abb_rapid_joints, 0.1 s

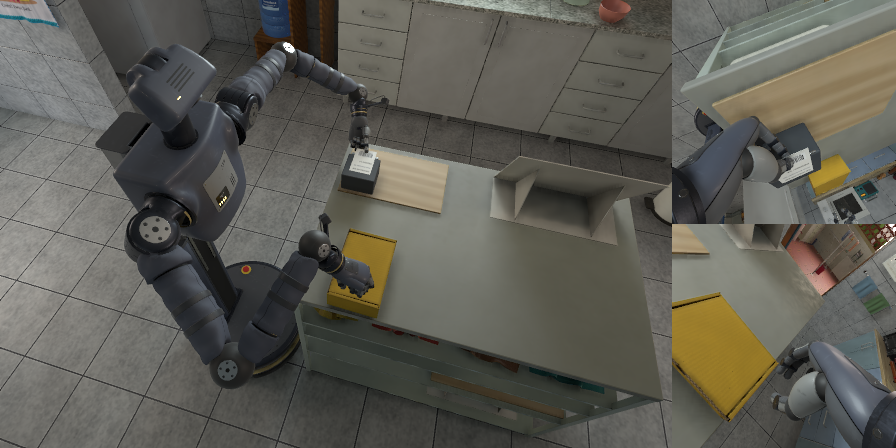R joints 60 36 -58 119 44 -96 50, 507 -112 1041, -5 -8 -100, 97 24 -7, 28, tips 15 25 124, 23 68 125, 6 69 126, -10 40 67, -22 39 60. L joints -5 85 -28 73 154 -69 65, 412 471 953, 35 -94 0, 0 0 100, 0, tips 16 -43 124, 17 -52 125, 6 -44 71, -10 -40 63, -21 -39 57. Torso joints 759. Base. Camera 586 -564 2002, -15 54 -83, 96 28 1
T_ROB_R: MoveAbsJ [60.1,36.0,-58.0,118.9,44.1,-95.8,50.3], vmax, fine, tool0;
T_ROB_R: g_MoveTo 28.3;
T_ROB_R: Set_thumb [14.9,25.2,124.0];
T_ROB_R: Set_index [23.5,68.2,125.0];
T_ROB_R: Set_middle [6.5,68.7,125.8];
T_ROB_R: Set_ring [-9.8,40.3,66.5];
T_ROB_R: Set_little [-21.7,39.0,60.0];
T_ROB_L: MoveAbsJ [-4.8,85.3,-27.6,73.5,154.0,-69.0,64.8], vmax, fine, tool0;
T_ROB_L: g_MoveTo 0.0;
T_ROB_L: Set_thumb [15.6,-42.9,123.9];
T_ROB_L: Set_index [16.6,-52.0,125.1];
T_ROB_L: Set_middle [6.2,-43.6,71.3];
T_ROB_L: Set_ring [-9.6,-40.0,62.9];
T_ROB_L: Set_little [-20.9,-39.2,56.8];
Set_torso [758.9];
Set_base [0.0,0.0,0.0];

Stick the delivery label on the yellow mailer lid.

T_ROB_R: MoveAbsJ [60.2,35.9,-58.0,118.9,44.1,-95.9,50.4], vmax, fine, tool0;
T_ROB_R: Set_thumb [15.1,25.0,124.0];
T_ROB_R: Set_index [24.2,67.9,125.3];
T_ROB_R: Set_ring [-9.9,40.3,66.8];
T_ROB_R: Set_little [-21.3,38.3,59.4];
T_ROB_L: MoveAbsJ [-4.7,85.3,-27.6,73.1,153.9,-69.4,64.8], vmax, fine, tool0;
T_ROB_L: Set_thumb [19.3,-72.6,107.5];
T_ROB_L: Set_index [23.2,-22.1,107.8];
T_ROB_L: Set_middle [6.2,-43.6,68.9];
T_ROB_L: Set_ring [-9.7,-40.1,60.6];
T_ROB_L: Set_little [-20.3,-40.2,54.5];
